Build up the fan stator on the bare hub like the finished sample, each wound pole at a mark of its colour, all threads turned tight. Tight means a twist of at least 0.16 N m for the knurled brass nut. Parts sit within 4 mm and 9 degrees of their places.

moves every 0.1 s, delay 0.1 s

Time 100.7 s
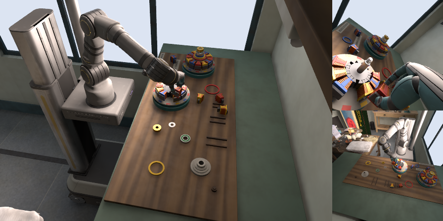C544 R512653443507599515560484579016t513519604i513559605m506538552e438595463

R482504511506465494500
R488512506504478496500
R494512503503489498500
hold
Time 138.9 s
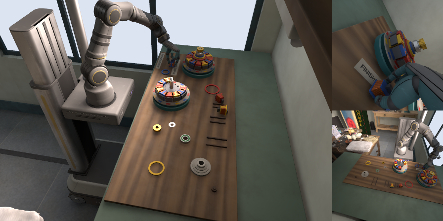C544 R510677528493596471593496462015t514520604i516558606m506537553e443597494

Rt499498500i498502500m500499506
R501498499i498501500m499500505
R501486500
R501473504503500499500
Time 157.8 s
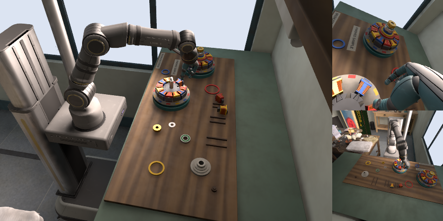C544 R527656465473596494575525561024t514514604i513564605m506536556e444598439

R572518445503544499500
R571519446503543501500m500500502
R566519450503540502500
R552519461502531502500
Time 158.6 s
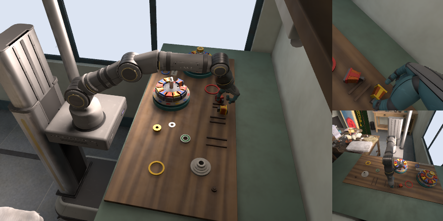C544 R563666438476595519596526493025t513513604i513565605m506536562e471623435

hold
hold
R500509500
R501518500t499503500i500497500
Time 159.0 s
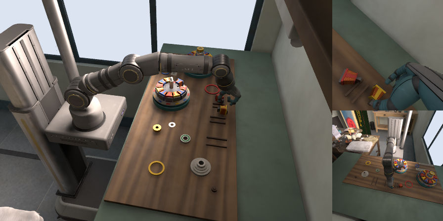C544 R564667438476595520596526491025t513513604i513565605m506536562e472625435

R501525499t499505500i500495500
R500524499i500495500
R500517499t500504500i500495500
Rt500504500i500495500
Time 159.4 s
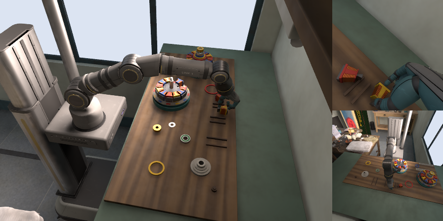C544 R564674438476595520596526492019t512517604i513561605m506536562e471624435

Rt500502500i500498500
Rt501508498i501492498m500500498
Rt501514496i502486496m500500497
Rt501517496i502485496
Ri502485496m500500497
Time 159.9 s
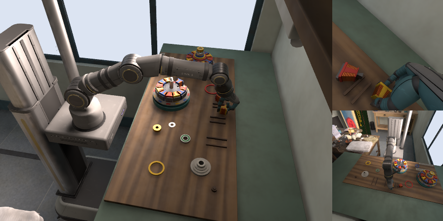C544 R564675438476595519596526492017t513518604i513559605m506536560e471624435

R499499500m500500497
R499488500
R496474502500499500500m500500497
R482462512500494500500
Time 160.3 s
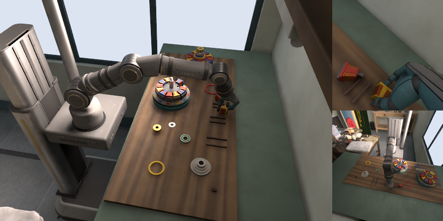C544 R564674438476595520596526492016t512519604i513559605m506536557e471624435

R464457523500489499500
R446461535500484500500t502516496m500500498
R435467541500481499500
R430473545500480500500
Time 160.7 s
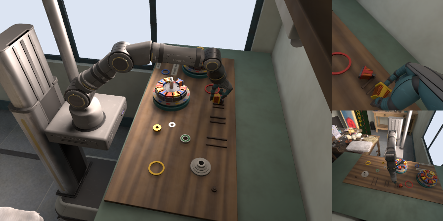C544 R553662445475595517597525503016t512519604i513559605m506536555e463613436

R429476545500480500500m500501499
R432478544500480501500
R438481539500482502500
R454493529500486502500
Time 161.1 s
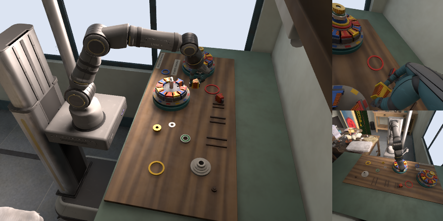C544 R531654459472596511594525523017t512519604i513559605m506537553e444598439

R470505518
R486510509500496501500
hold
hold
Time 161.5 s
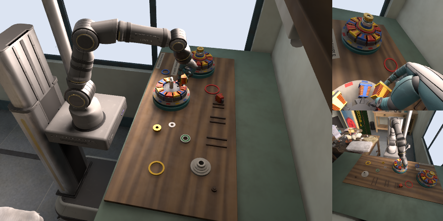C544 R521655465470595508591526532017t512519604i513559605m506537553e435595441

hold
R500500499
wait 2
R500500499500500498500
R500502499499501498500
R500504499
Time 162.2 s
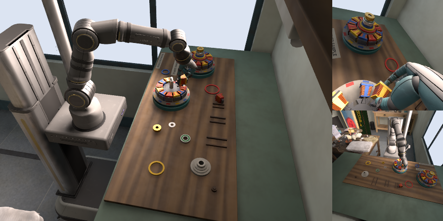C544 R521655465470595507591526532017t512519604i513559605m506537553e435594441

R501506499
R501507499
R501507499
R500507499t503516496m500501499
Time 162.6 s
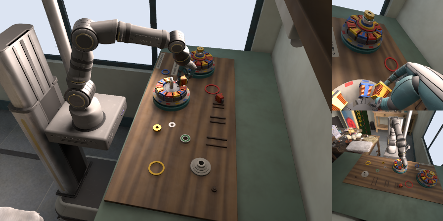C544 R521657465472596507592525531017t512519604i513559605m506537553e434594441

R500506499
R500506499
R500506499
R500507500
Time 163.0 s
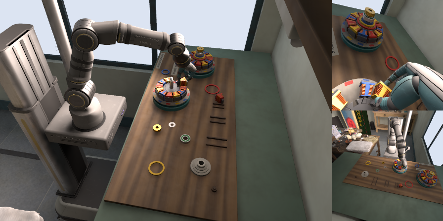C544 R521659465472596507592525531017t513519604i513559605m506538552e435594441

R500507500
R500507500
R500507499
R500507499
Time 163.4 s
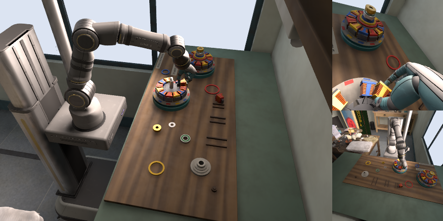C544 R521662465472596507592525531017t513519604i513559605m506538552e435595441

R500506499
R500506499
R500505499
hold
